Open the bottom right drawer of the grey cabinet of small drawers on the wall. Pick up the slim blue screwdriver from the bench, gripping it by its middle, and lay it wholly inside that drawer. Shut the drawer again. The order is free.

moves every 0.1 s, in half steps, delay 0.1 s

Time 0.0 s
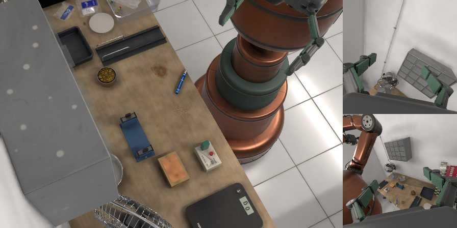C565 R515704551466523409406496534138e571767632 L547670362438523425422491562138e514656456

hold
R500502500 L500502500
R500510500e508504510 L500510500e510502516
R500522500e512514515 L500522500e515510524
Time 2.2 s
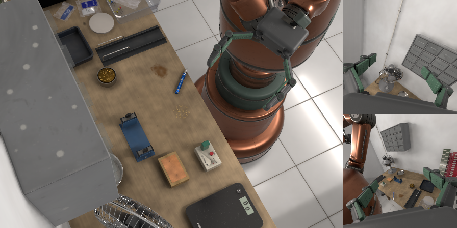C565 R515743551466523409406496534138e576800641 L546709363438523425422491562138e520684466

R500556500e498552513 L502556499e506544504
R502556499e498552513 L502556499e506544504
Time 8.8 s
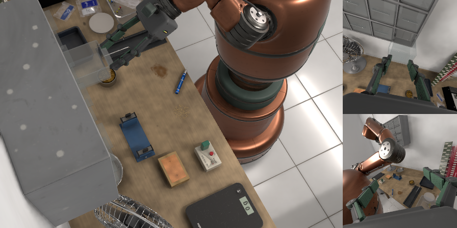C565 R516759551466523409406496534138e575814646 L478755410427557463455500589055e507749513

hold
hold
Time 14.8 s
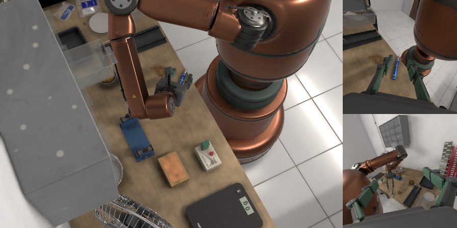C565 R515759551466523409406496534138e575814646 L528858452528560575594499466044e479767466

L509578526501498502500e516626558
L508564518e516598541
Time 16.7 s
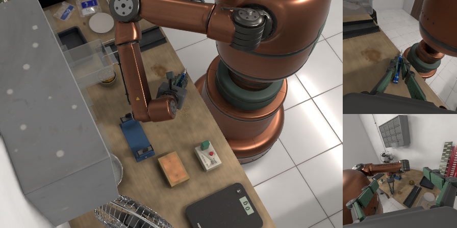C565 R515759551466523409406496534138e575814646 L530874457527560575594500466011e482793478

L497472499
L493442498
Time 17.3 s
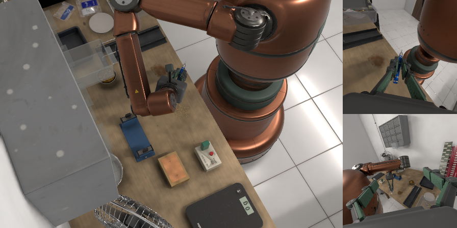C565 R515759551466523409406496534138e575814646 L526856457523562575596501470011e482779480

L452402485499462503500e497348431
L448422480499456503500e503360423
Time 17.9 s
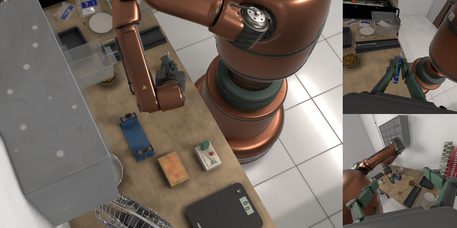C565 R515759551466523409406496534138e575815646 L515840452496563577600503502011e482752466

L443460465498448505500e525420449
L444460460496450506500e532422453
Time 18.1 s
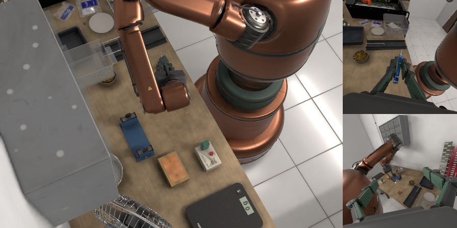C565 R515759551466523409406496534138e575815646 L511837450485564575599505516011e484744461

L444458456496450506500e539416455
L444454450496450506500e541420465
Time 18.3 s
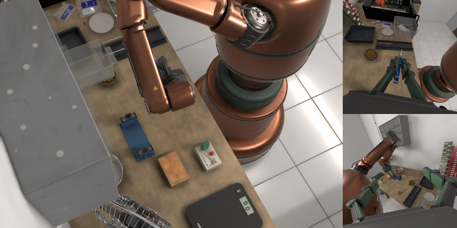C565 R515759551466523409406496534138e575815646 L506834447474564572595506529011e486739457

L446452443495448504500
L448448437497448503500
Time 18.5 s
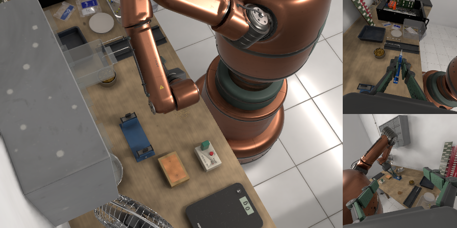C565 R516759551466523409406496534138e575815646 L502830443463565567590508542011e489732454

L451444432497448503500
L453438427498450505500
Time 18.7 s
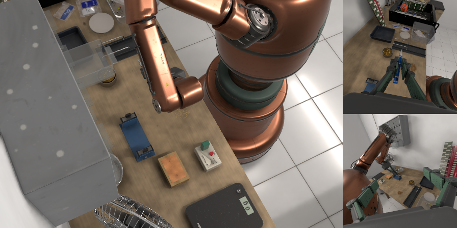C565 R515759551466523409406496534138e575815646 L498826438454565560583509554011e492727453

L457430420497450503500e549434506
L460424415497448503500e562422508
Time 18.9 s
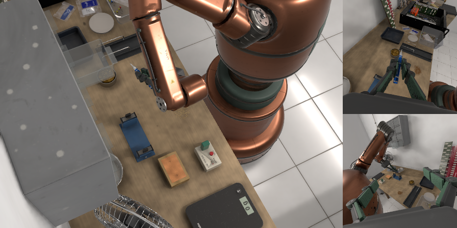C565 R515759551466523409406496534138e575815646 L494822432446565553575510565011e495723453

L463414407499448503500e563424516
L471404404498448501500e559440530
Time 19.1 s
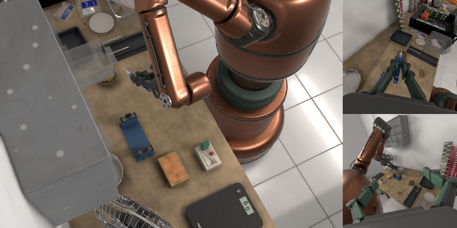C565 R515759551466523409406496534138e575815646 L490814423437565542563511577011e501714454

L479394404500450500500
L487386409502450499500
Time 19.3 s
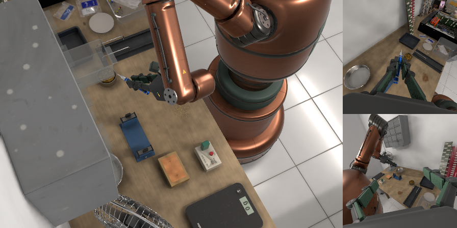C565 R515759551466523409406496534138e575815646 L488808417433566535554511583011e504712456

L497384418504450499500
L503386429506448500500
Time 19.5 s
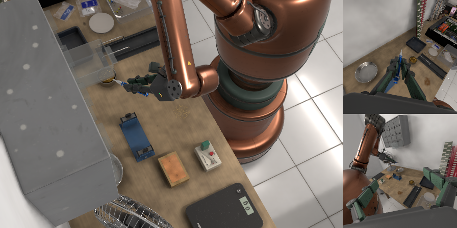C565 R515759551466523409406496534138e575815646 L487797408429566524540510591011e509707462

L505400441506448500500
L503414448507448502500
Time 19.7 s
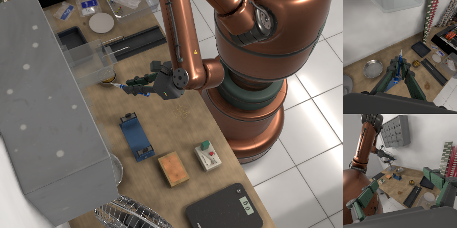C565 R515759551466523409406496534138e575815646 L488790404427566517530509595011e511706465

L500426451505450502500
L497430450505450502500
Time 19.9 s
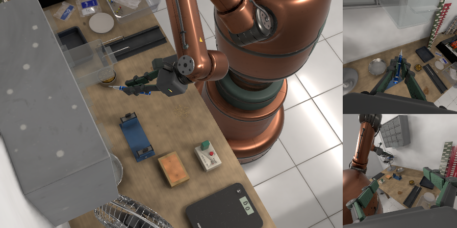C565 R515759551466523409406496534138e575815646 L488783400425566508516507599011e513706470

L494424451504452501500e492532568
L490412453504452501500
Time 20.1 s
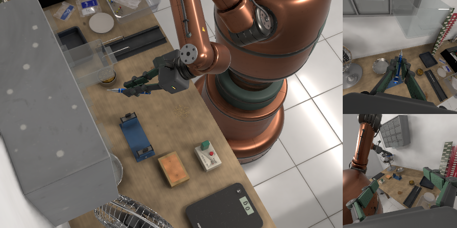C565 R515759551466523409406496534138e575815646 L488778396424565498502505600011e514707475

L487392456504456499500
L485374458503462497500
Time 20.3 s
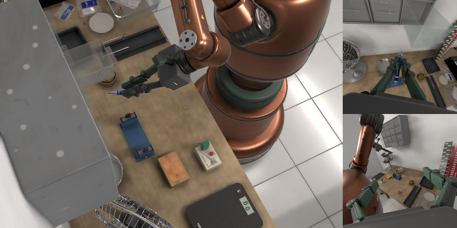C565 R515759551466523409406496534138e575815646 L487771393425566489489504599011e513709480

L485364463505468496500
L483364470505472496500
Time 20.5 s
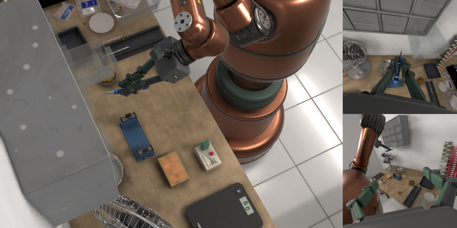C565 R515759551466523409406496534138e575815646 L486761389428567483479503598011e513711484

L477378483505476496500
L471396497503480497500
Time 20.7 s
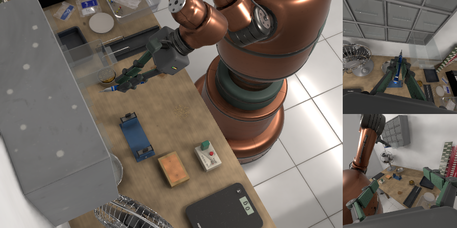C565 R515759551466523409406496534138e575815646 L485750387430568478472502596011e513712486

L460420518503482497500e498520530
L446442540503482497500e494534544
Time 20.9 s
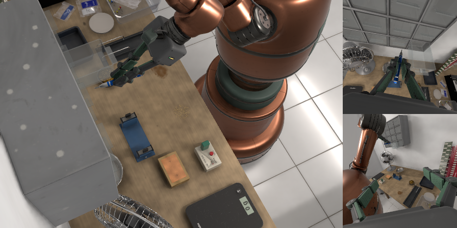C565 R515759551466523409406496534138e575815646 L482742387432569475467501594011e513712487

L433466564504482494500e489552561
L425486581504484494500
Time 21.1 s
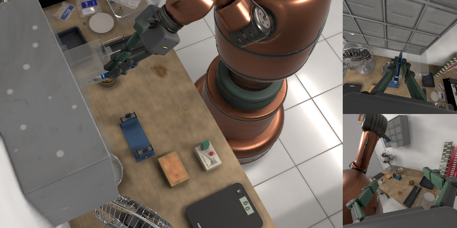C565 R516759551466523409406496534138e575815646 L478737390434570473462501593011e513715490

L430500584504488494500
L443504573503492497500
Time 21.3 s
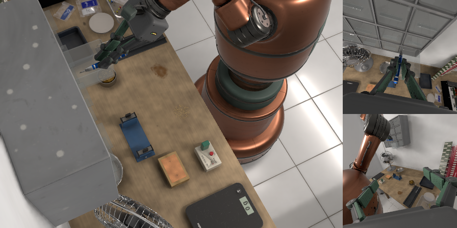C565 R515759551466523409406496534138e575815646 L472736396437572470458501591011e512719495

L464504549
hold
